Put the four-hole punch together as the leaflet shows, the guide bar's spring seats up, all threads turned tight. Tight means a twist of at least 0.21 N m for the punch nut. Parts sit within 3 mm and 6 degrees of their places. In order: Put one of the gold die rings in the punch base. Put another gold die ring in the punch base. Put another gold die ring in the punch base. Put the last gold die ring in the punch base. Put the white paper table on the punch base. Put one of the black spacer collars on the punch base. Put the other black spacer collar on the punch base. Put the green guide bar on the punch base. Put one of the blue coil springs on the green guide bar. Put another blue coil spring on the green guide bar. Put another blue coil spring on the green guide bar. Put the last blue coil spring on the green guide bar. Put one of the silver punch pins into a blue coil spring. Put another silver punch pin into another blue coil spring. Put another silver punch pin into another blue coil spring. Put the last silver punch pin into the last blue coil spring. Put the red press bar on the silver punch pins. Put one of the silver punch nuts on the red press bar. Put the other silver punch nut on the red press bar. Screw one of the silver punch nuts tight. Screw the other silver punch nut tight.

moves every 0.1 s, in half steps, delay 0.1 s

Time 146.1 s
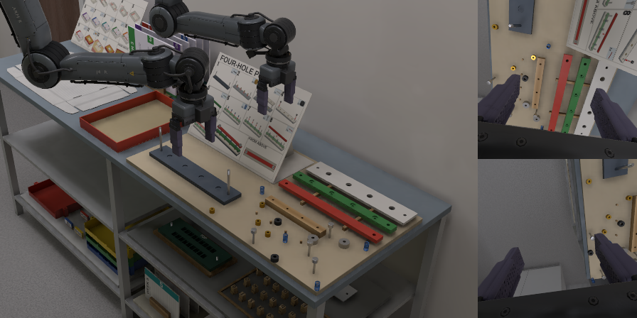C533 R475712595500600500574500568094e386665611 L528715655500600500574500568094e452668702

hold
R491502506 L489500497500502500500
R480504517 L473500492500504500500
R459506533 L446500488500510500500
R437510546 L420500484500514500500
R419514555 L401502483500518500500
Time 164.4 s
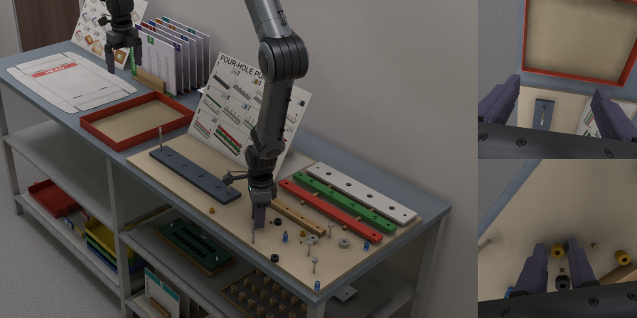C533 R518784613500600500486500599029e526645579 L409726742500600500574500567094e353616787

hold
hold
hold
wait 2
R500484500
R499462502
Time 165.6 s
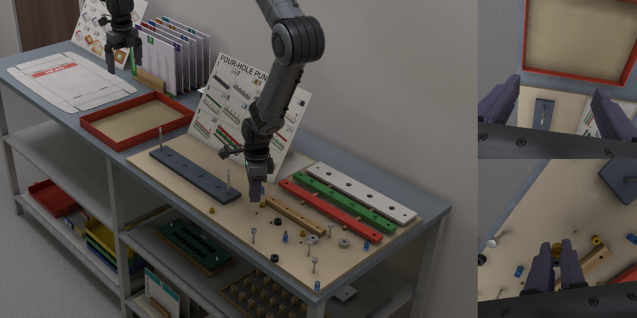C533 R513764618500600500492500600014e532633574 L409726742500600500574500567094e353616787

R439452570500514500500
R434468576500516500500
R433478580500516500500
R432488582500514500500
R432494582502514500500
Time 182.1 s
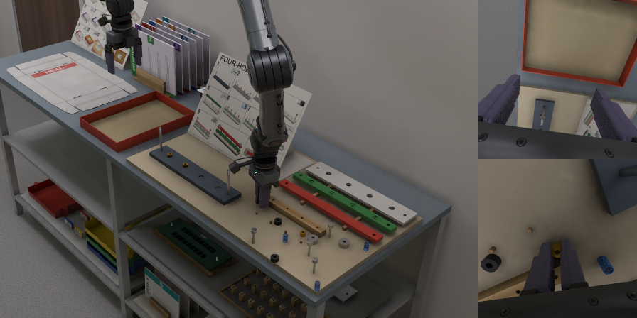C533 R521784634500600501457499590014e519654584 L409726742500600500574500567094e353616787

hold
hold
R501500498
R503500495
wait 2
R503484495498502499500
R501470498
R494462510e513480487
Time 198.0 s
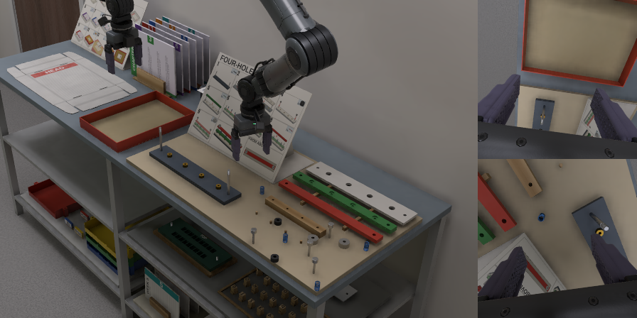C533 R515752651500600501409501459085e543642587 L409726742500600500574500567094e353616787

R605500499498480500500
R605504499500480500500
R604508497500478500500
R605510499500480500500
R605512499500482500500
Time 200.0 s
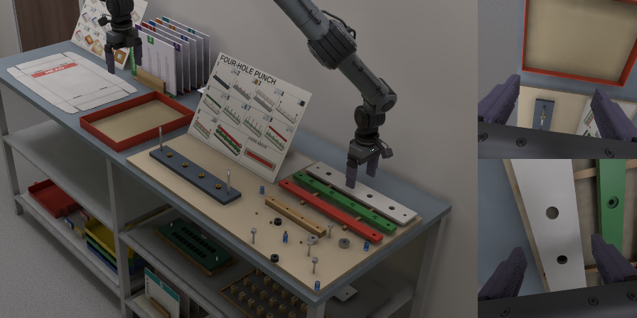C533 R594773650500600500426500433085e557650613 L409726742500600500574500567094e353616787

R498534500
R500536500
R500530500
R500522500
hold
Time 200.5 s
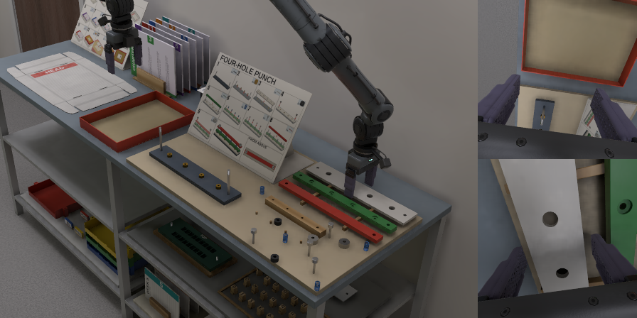C533 R594781650500600500426500433085e555655619 L409726742500600500574500567094e353616787

hold
R502500500
R500500500500500500460
R500500500500500500460
R500500498500500500460
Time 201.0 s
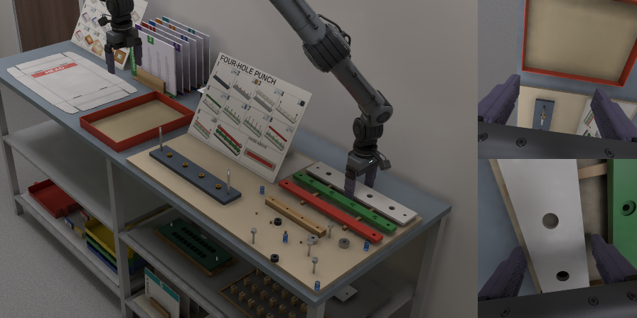C533 R594782650500600500426500433085e555656621 L409726742500600500574500567094e353616787

R500500500500500500460
R500500500500500500460
R500500500500500500490
R500500500500500500490
R500500500500500500490
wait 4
R500490500
R498478499
R486464485
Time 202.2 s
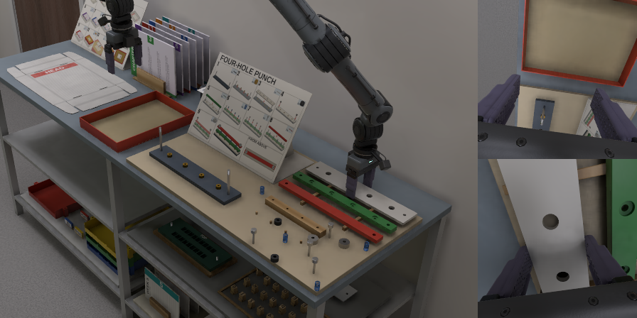C533 R594781650500600500426500433069e555655620 L409726742500600500574500567094e353616787

R470456470
R452456454
R439460445
R433464438
R431470436
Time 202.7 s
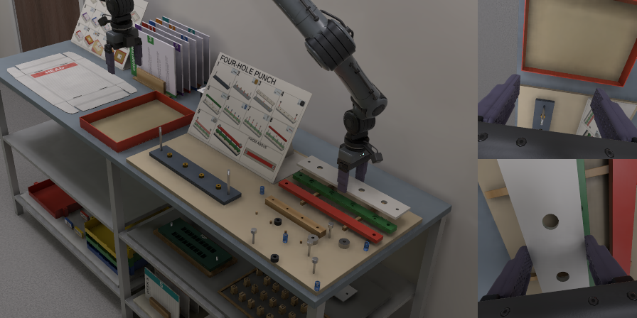C533 R584771641500600500426500433069e554645601 L409726742500600500574500567094e353616787

R427474435
R425476438
R423478445
R422480457
R416482483
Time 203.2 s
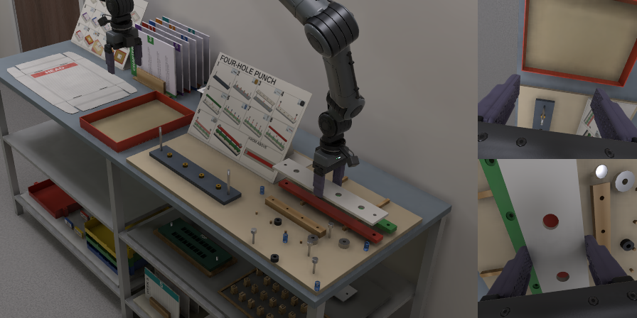C533 R564763624500600500426500433069e551630585 L409726742500600500574500567094e353616787

R414484509
R412484529
R416484543e494512501
R416486551
R419486555
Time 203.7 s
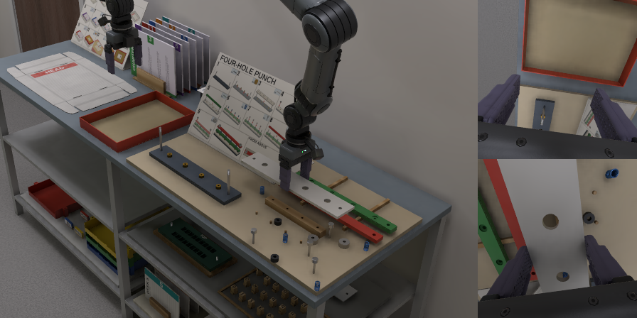C533 R540759627500600500426500433069e550627582 L409726742500600500574500567094e353616787

R416488553
R416488553
R416488553
R417488555
R416490553
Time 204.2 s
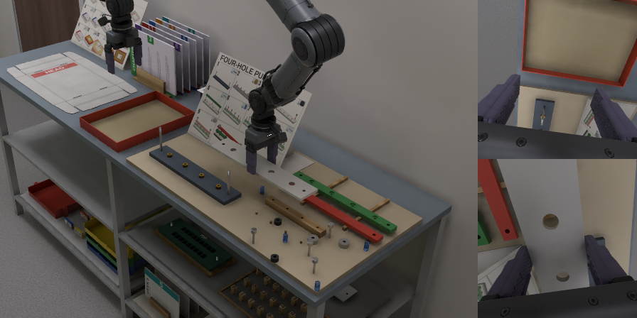C533 R517756642500600500426500433069e543637583 L409726742500600500574500567094e353616787

R416492553
R416492553
R419492555
R419494555
R416498553
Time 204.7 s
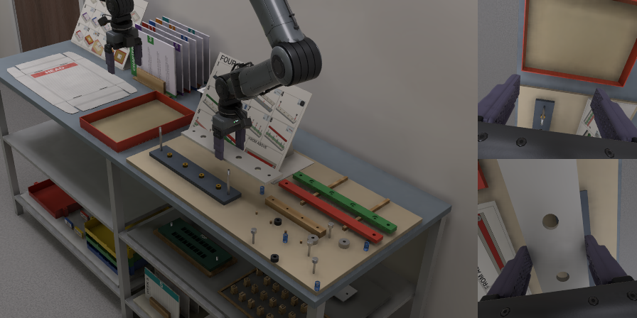C533 R494753657500600500426500433069e533652589 L409726742500600500574500567094e353616787

R416500553
R420502552
R433506545
R446512534
R467516518
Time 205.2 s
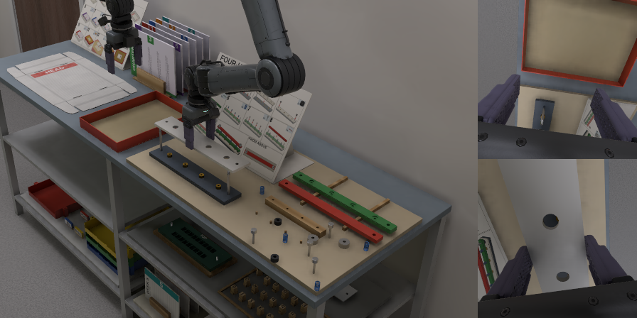C533 R473754671500600500426500433069e526667605 L409726743500600500574500567094e353616787

R485516508
hold
R500502500
hold
hold
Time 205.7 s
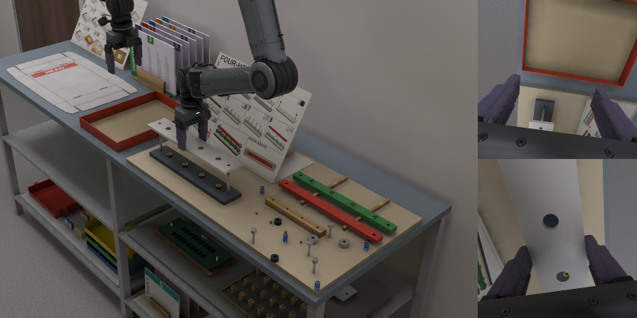C533 R468757673500600500426500433069e523670609 L409726742500600500574500567094e353616787

R500502500
R500508500
R500508502
R500506502
R500504500
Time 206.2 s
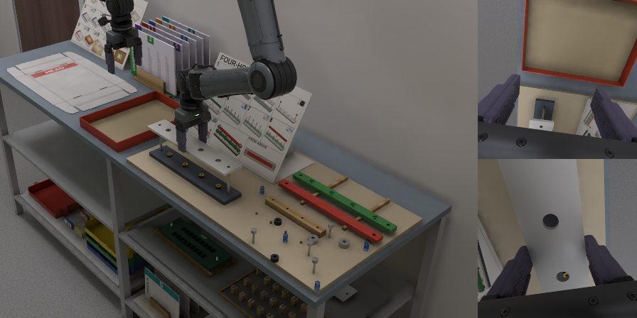C533 R468759673500600500426500433069e522670609 L409726742500600500574500567094e353616787

R500502498
R500504500
hold
R500502500
R500500500
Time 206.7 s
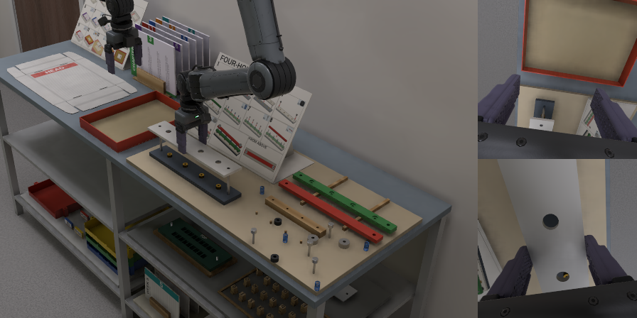C533 R468760673500600500426500433069e522670609 L409726742500600500574500567094e353616787

hold
hold
R499502504494500501500
R501508504487500505500
R500520502
R500528502
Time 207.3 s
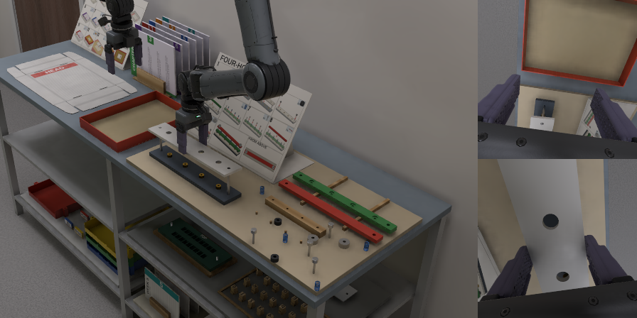C533 R468761674498600495426495433069e516671607 L409726742500600500574500567094e353616787

R500520502500500500500
hold
hold
hold
R499516502507500496500
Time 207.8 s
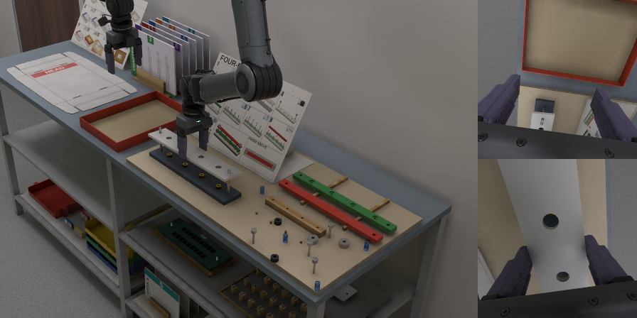C533 R468765674498600494426494433069e514672608 L409726742500600500574500567094e353616787

R499536502513500495500
R500556502
R500564500e490512525
R500546500500500500500e491510521
R500522502
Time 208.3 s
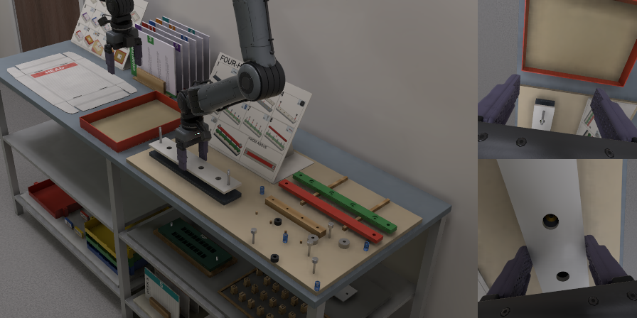C533 R468777673500600500426500433069e515674613 L409726742500600500574500567094e353616787

R500512500
R500510498
hold
hold
hold
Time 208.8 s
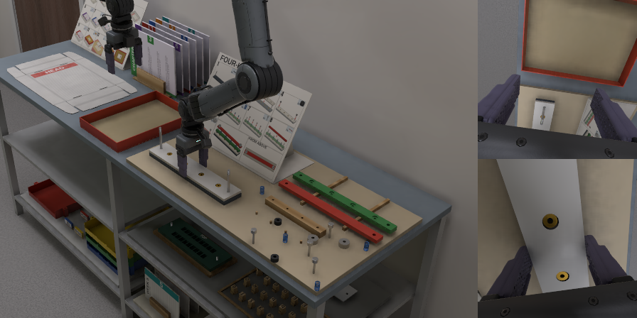C533 R468781673499600500426500433069e514674615 L409726742500600500574500567094e353616787

R500502500499500496512
hold
R500500500498500499500
R500500500
R502498500
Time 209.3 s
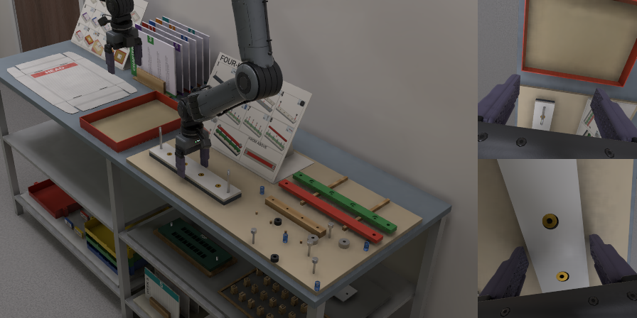C533 R468781673500600500426500433081e514674615 L409726742500600500574500567094e353616787

R503488497500496500500
R508474492500492500500
R529462474500482500500
R549456455500472500460
R565460439500470500460
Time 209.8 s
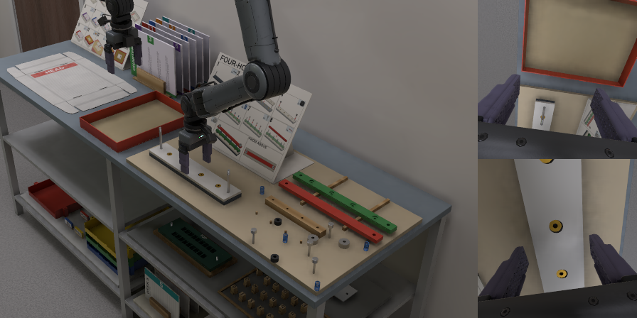C533 R472774670500600500433500426081e519672612 L409726743500600500574500567094e353616787

R570468434500470500460
R572474431500470500500
R574478431500470500469
R576482430500472500500
R574484431500472500500
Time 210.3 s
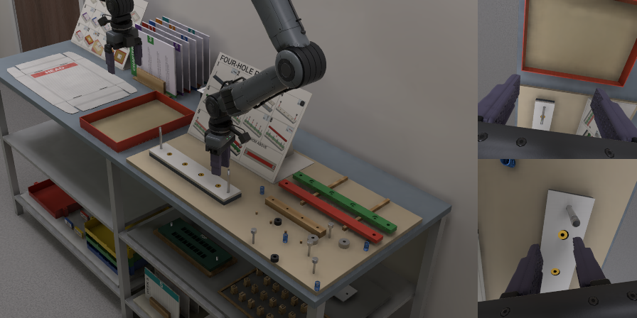C533 R492766651500600500457500410041e538657599 L409726742500600500574500567094e353616787

R574486431500472500500
R577488428500474500500
R576492430500480500500
R576496430500488500500
R576502430500494500500
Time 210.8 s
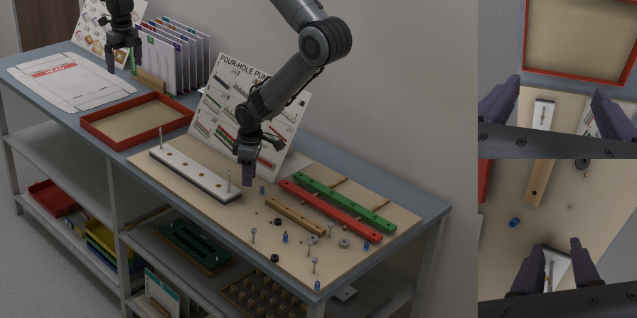C533 R513763632500600500479500402035e549639590 L409726742500600500574500567094e353616787

R574508431
R567518436
R557528447
R536532469
R514532488
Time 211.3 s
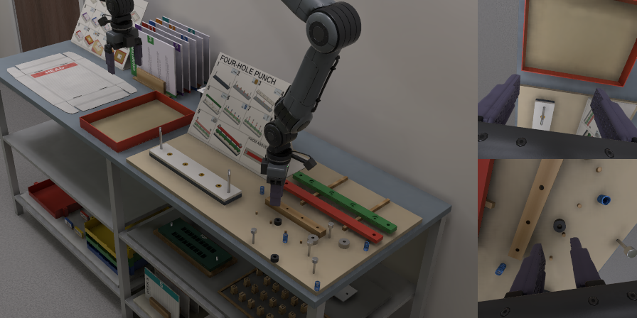C533 R531768615500600500480500402035e552629586 L409726742500600500574500567094e353616787

R502520500
hold
hold
hold
R500516500
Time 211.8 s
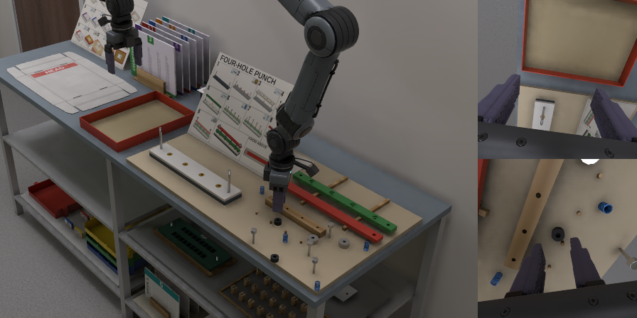C533 R532771614500600500480500402035e552632587 L409726742500600500574500567094e353616787

R500534498
R498548500
R498552500
R500544500e491536523
R500528498
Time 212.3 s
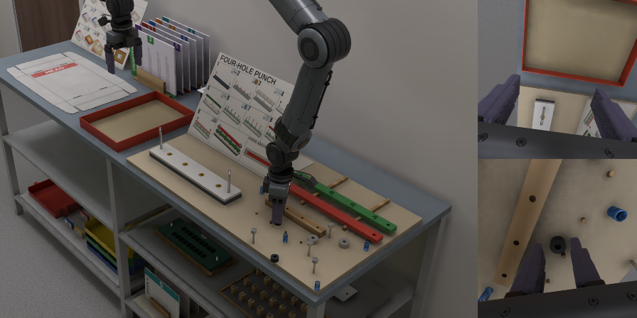C533 R531782614500600500480500402035e549640590 L409726742500600500574500567094e353616787

R502512500
hold
hold
R500500500500500500465
hold
hold
